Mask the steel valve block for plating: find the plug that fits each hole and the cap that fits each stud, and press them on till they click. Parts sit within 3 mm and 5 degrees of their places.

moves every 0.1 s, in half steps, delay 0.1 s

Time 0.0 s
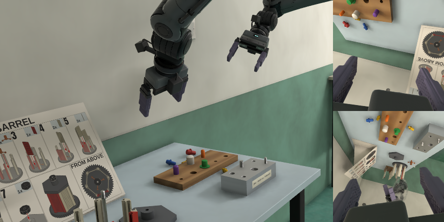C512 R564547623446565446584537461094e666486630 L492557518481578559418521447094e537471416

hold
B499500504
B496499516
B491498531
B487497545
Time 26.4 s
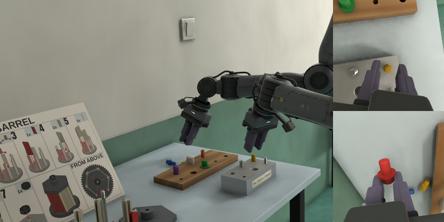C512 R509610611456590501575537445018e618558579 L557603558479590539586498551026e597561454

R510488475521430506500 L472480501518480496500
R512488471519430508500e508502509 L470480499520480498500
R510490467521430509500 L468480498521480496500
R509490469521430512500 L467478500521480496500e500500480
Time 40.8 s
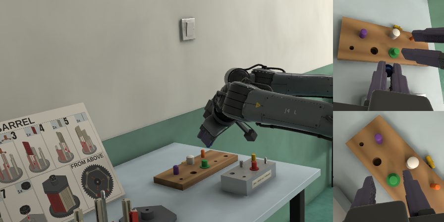C512 R522599570452587492482499598044e636562564 L525592544469570564575476562010e593558437

R491510541485552468500 L536522477461494508500
R488510541485552468500 L540524475460496499500
R482512542486554469500 L541528476465498490500
R474516543491558473500 L538530481469500484500
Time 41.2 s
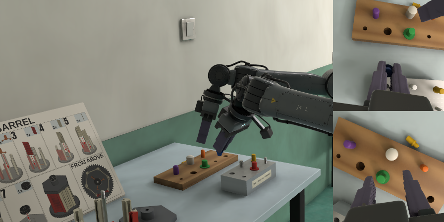C512 R519602580475597496529512595044e622560570 L534598538466586538572499569010e594559440

R464518546495558474500 L529534489478502486500
R454522546497560475500 L515536497
R454528540497556478500 L504528498497500498500
R464534533498548480500
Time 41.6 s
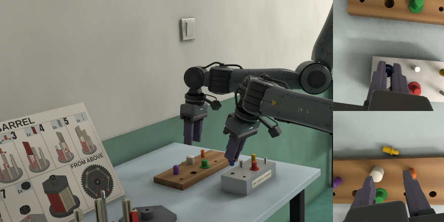C512 R511606589492600500566506575044e602551577 L538605536472591529573501568010e596561445

R481540528498534486500 L502504501501500498500
R492544517
R498536503
R498518499
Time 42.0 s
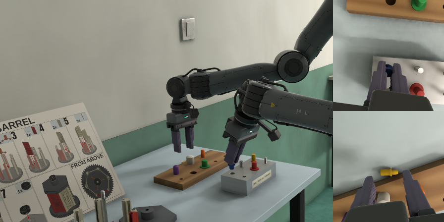C512 R507615594500600499580500560044e593545578 L538605536472591530573500568010e597561445

hold
hold
hold
R502522501 L500510500
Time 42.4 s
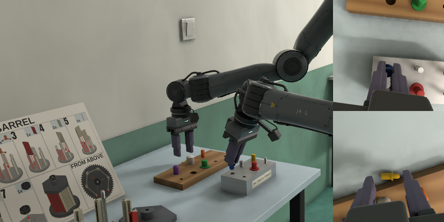C512 R506616594500600499580500561044e593545577 L538605536472591530573500568010e597561445

R502540501501502498500 L500518500
R500538500 L498518499
R497528500 L498516499
R499516502 L500516500
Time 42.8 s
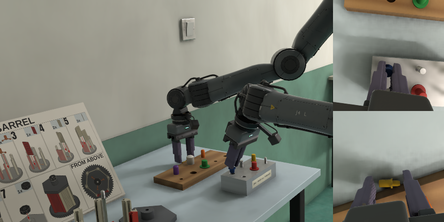C512 R506624594501600500580499560044e591543577 L538609536472592529573500568010e594560443

L502516501
L499518502
L498520503
R500500500 L498526503
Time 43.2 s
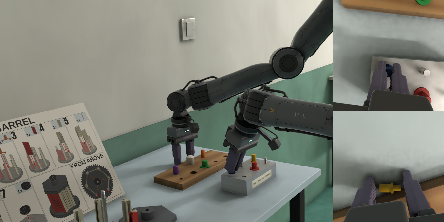C512 R507624594501600500580500560044e590543577 L538611536472591530573500568010e593559442

L498532503
hold
L498526503
L499512502
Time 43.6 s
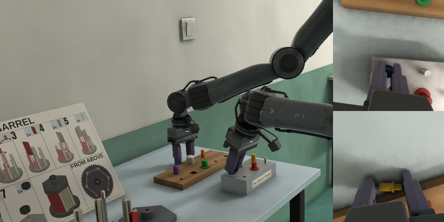C512 R507625594500600500580500560044e591543577 L538612536472591530573500568010e593559441

L501498498
L501494498
hold
hold
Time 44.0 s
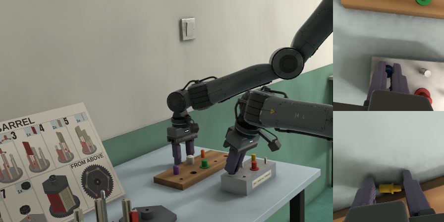C512 R507624594501600500580500560044e591543577 L538612536472591530573500568010e593559441

hold
R500502500500500500460 L501494498498500499512
R500500500500500500460
R501500498500500500460
hold
